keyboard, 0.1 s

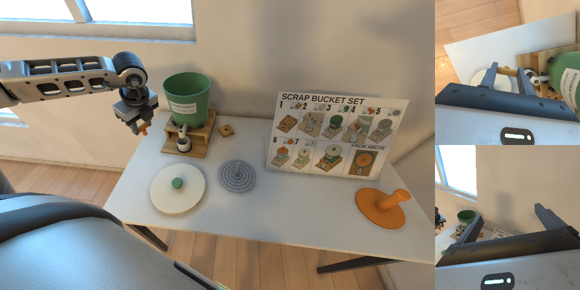R 315 -104 158, -17 7 98, 88 -43 18, 110. L -248 371 406, -25 96 16, 55 0 83, 41. Base. Head 26 49. Camera 580, 0 75 66, 100 0 0

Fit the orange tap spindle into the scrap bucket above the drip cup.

L> d7 w6 e4 x8
